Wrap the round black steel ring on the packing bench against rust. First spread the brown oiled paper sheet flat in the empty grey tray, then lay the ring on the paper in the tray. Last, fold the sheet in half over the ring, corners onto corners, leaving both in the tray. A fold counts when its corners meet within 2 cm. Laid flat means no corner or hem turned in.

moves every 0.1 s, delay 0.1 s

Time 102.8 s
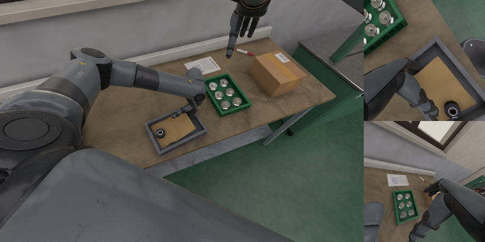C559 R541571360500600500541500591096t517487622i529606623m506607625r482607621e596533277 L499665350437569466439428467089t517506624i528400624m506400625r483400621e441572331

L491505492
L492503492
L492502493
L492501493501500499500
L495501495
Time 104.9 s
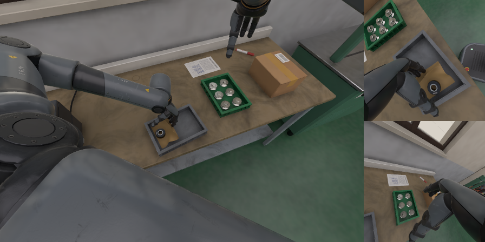C559 R541571360500600500541500591096t517487622i529606623m506607625r482607621e596534277 L478657336451583474427445461089t517506624i528400624m506400625r483400621e408557319

L483513490
L485516491500500499500
L490514494
L494510497
L497506498
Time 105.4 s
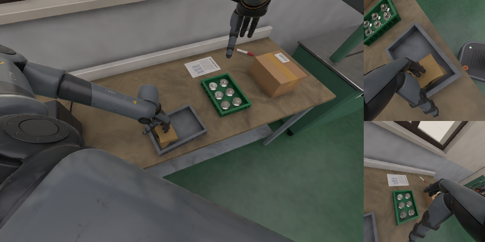C559 R541571360500600500541500591096t517487622i529606623m506607625r482607621e596534277 L469663331453585475425447460089t517506624i528400624m506400625r483400621e403557314

hold
hold
hold
L502494502
L504488503501499500500
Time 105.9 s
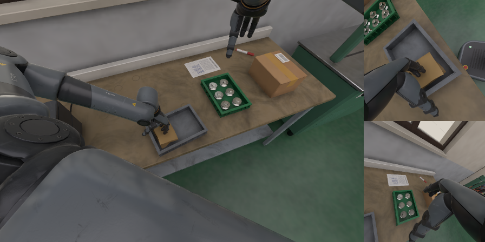C559 R541571360501600500541500591096t517487622i529606623m506607625r482607621e596533277 L468665331453585475425447460089t517506624i528400624m506400625r483400621e403558314

L507488504
L510491505
L511494506
L511497506
L507498504
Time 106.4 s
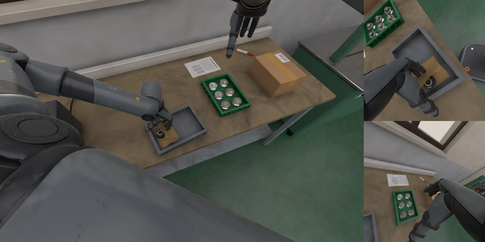C559 R541571360501600500541500591096t517487622i529606623m506607625r482607621e596533277 L473660334454585475426447459089t517506624i528400624m506400625r483400621e404557315

L502499502
hold
hold
hold
hold
L501507501
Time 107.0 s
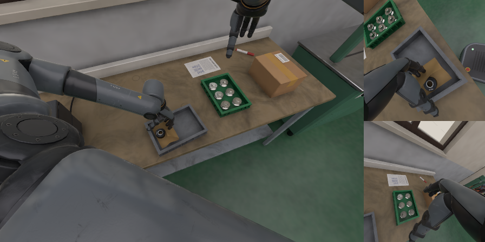C559 R541571360501600500541500591096t517487622i529606623m506607625r482607621e596533277 L474660334454585475426447459089t517506624i528400624m506400625r483400621e405557316

L502514501499501500500
L503517501
L504517503
L504515503
L504510501
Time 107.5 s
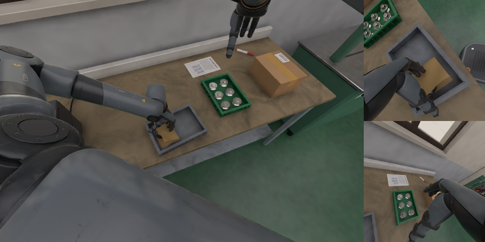C559 R541571360501600500541500591096t517487622i529606623m506607625r482607621e596533277 L476666335453585474425447460089t517506624i528400624m506400625r483400621e408562317

L502505500
hold
L500500500
hold
hold
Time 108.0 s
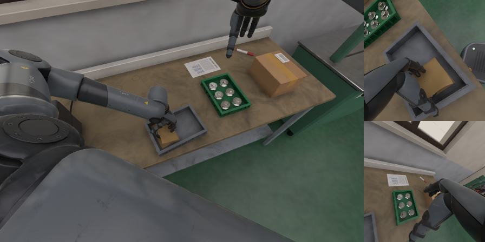C559 R541571360501600500541500591096t517487622i529606623m506607625r482607621e596533277 L477669336454585474425447460089t517506624i528400624m506400625r483400621e409564318

hold
L501503500
L502505501
L502506501
L502506501
L500506500i500499500
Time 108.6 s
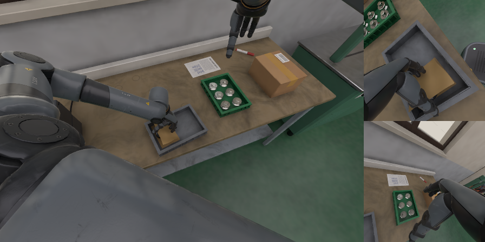C559 R541571360501600500541500591096t517487622i529606623m506607625r482607621e596534277 L478671336454585475425447460088t517506624i528402625m506401625r483400621e410566318

L499505500500500501500
L498505499i500495500m500497500
Li501494499
Li501493498m500497500
L498506499i501491497m500497500
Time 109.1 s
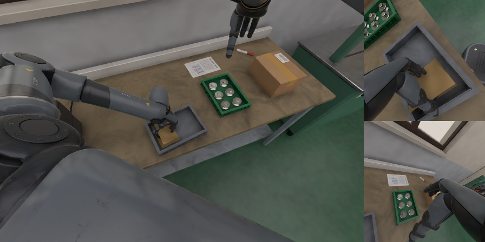C559 R541571360501600500541500591096t517487622i529606623m506607625r482607621e596534277 L478671337455586476424449460086t517506624i528405627m506401624r483400621e410566319

Li501488496m500496500
Li501486495
Li502485494
Li502485493m500495500
L500500501500500500500i502484493
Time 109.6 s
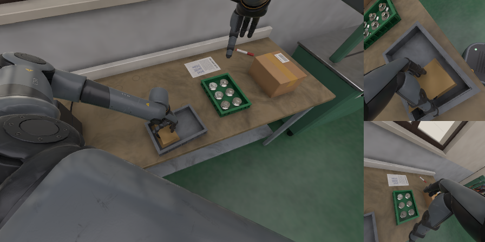C559 R541571360501600500541499591096t517487622i529606623m506607625r482607621e596534278 L478671337455586476424449459087t517506624i528404627m506401624r483400621e410566319

L499498501499500502500i502486492
L499495501498499504500
L500489500498499504500i500501501
L502483500i499508505m500501501
L504481502i499509505m500503500
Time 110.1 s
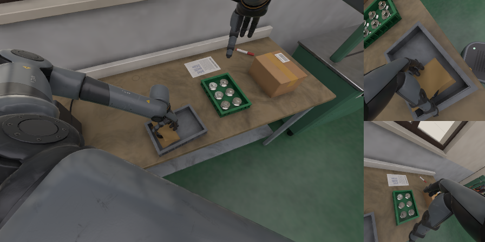C560 R541571360500600500541500591096t517487622i529606623m506607625r482607621e596533277 L478668336452584474426446460095t517506624i529391620m506396624r483400621e410565318

L506482504i499507503
L507485504m500502500
L506489504
L504494503
hold
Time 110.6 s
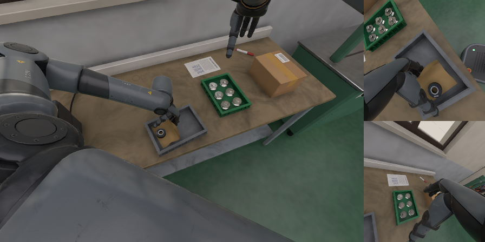C559 R541571360501600500541500591096t517487622i529606623m506607625r482607621e596533277 L481660338452584474426445460090t517506624i528400624m506400625r483400621e410561320

hold
hold
hold
L506500503
L512500506499501501500
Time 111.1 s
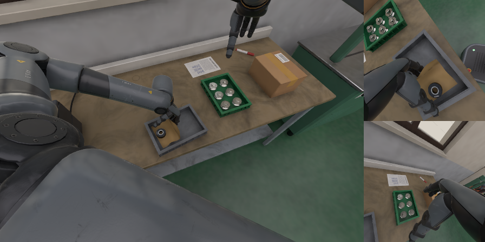C559 R541571360501600500541500591096t517487622i529606623m506607625r482607621e596533277 L481660339452584474427445460090t517506624i528400624m506400625r483400621e411561320

L514499507
L513499506500500501500
L508500504
hold
hold
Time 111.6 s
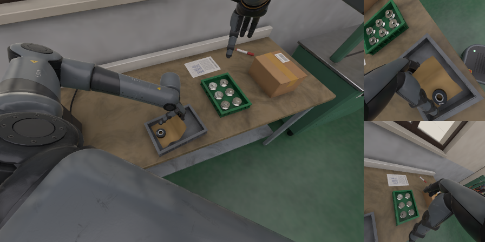C559 R541571360500600500541500591096t517487622i529606623m506607625r482607621e596533277 L487659341450583473427444461090t517506624i528400624m506400625r483400621e416564323

hold
hold
L505502503499500501500
L510504506
L512505507499500502500
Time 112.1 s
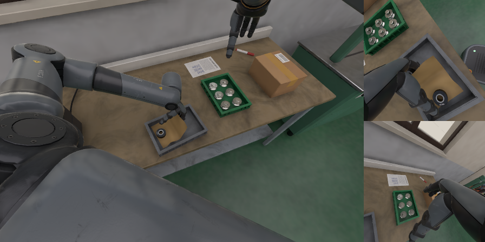C559 R541571360501600500541500591096t517487622i529606623m506607625r482607621e596533277 L489660342450582473427443461090t517506624i528400624m506400625r483400621e417564324

L511505506
L506503503500500501500
L502500501
hold
hold
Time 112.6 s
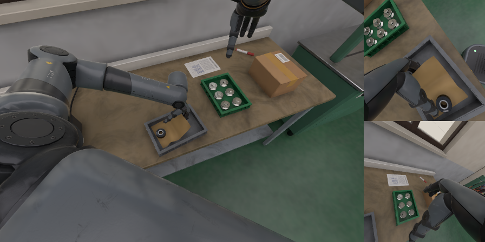C559 R541571360501600500541500591096t517487622i529606623m506607625r482607621e596533277 L492662344448581472429441462090t517506624i528400624m506400625r483400621e422567326

L496499498
L492499495
L488499492
L485500491
L484501490
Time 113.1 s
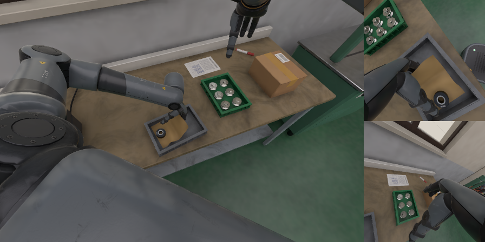C559 R541571360500600500541500591096t517487622i529606623m506607625r482607621e596533277 L488661342448581472429441462090t517506624i528400624m506400625r483400621e419566324

L484501491
L484503491
L485505490500500500500e489494494
L487508492501500499500e490496494
L490511495501500498500e493500495
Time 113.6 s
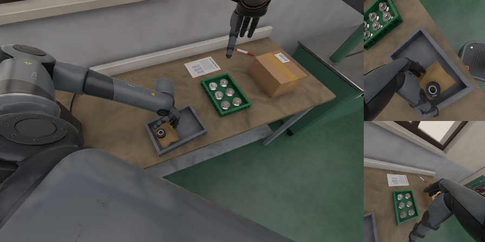C559 R541571360500600500541500591096t517487622i529606623m506607625r482607621e596534277 L480663337449581473428442461090t517506624i528400624m506400625r483400621e412563321

L495511496
L499509499501500499500
hold
L500502500500500499500
hold
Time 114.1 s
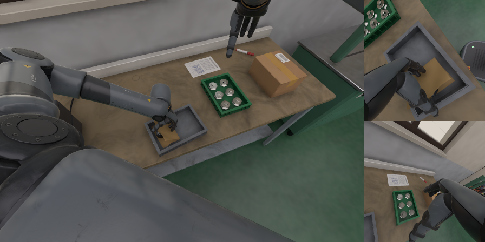C559 R541571360500600500541500591096t517487622i529606623m506607625r482607621e596533277 L478667336451583474427444460089t517506624i528400624m506400625r483400621e411564319

hold
hold
L501501500
L502502500500500499500
L504504501
L504505502
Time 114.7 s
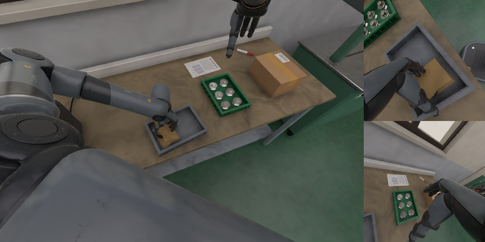C559 R541571360501600500541500591096t517487622i529606623m506607625r482607621e596533277 L478668336452583474427445460089t517506624i528400624m506400625r483400621e411564319

L503504502
L502502502501500500500
hold
hold
L500500499
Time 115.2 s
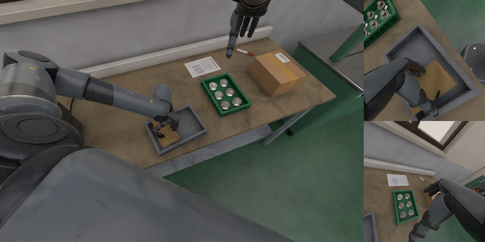C559 R541571360501600500541500591096t517487622i529606623m506607625r482607621e596533277 L479670337452584474426445460089t517506624i528400624m506400625r483400621e412566320

hold
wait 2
L500503500
L500505500
L500505500
L500505500
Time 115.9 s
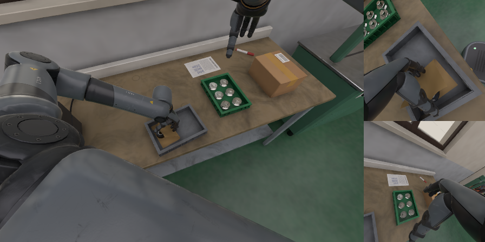C559 R541571360501600500541500591096t517487622i529606623m506607625r482607621e596533277 L480671337452584474426446460089t517506624i528401625m506400625r483400621e412567320

L499505499
L498506499
L497507499i500496500
L497507499m500497500
Li501493499
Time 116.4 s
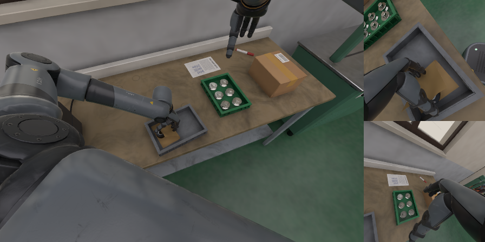C559 R541571360501600500541499591096t517487622i529606623m506607625r482607621e596534277 L481671338454585475425447460086t517506624i528405626m506402625r483400621e412567320

L496508498i501492498
Li501491497m500496499
Li501490496
L497508499i501488496m500496500
L497508499i501487495
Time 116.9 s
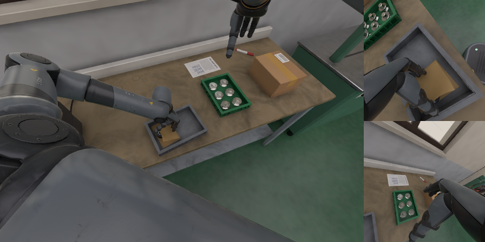C559 R541571360501600500541499591096t517487622i529606623m506607625r482607621e596534278 L480671338454585475425448459086t517506624i528406627m506401624r483400621e412567320

Li501486494m500495500
Li502485493
Li502484492
hold
Lm500495501
Li501487497m500494501
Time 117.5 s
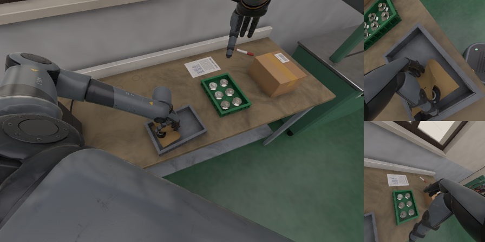C559 R541571360501600500541499591096t517487622i529606623m506607625r482607621e596534278 L480671338454585476425448460089t517506624i528401622m506401624r483400621e412567320

hold
L497509499i501489498m500494501
L497509499i501489498
Li501489498
hold
L495508498497500504500m500493501
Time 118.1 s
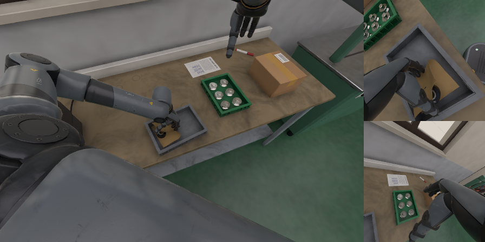C559 R541571360501600500541499591096t517487622i529606623m506607625r482607621e596534278 L481671338454586476425448459089t517506624i528400624m506401625r483400621e412567320

L494506498496499504500i501489497m500493500
L494504498496499505500
L493501498i501492498
L494499498497500505500i500495499
L495497498i500499500m500499500
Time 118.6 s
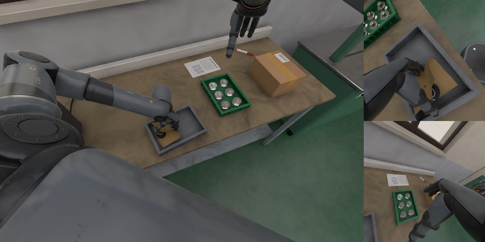C559 R541571360500600500541500591096t517487622i529606623m506607625r482607621e596533277 L479670337452584474426446460096t517506624i529392622m506396624r483400621e411566320

L498496498498499503500i499508503m500501501
L499495499i499510503m500503501
L500497500m500504500
L500499500500500501500m500504500
hold
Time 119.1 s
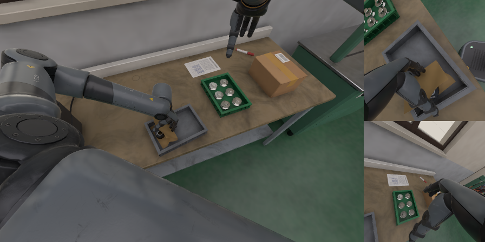C559 R541571360501600500541500591096t517487622i529606623m506607625r482607621e596533277 L478668336450581471428442461091t517506624i529399625m506397625r483400621e412565320

Lm500502500
hold
hold
hold
hold
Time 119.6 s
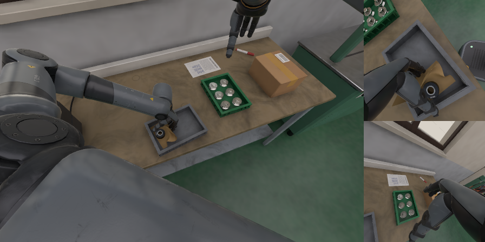C559 R541571360501600500541500591096t517487622i529606623m506607625r482607621e596533277 L478668336449581472429442461089t517506624i528400625m506400625r483400621e412565320

hold
L502500501
L504499502501501500500
L505498502
L505496502500500499500
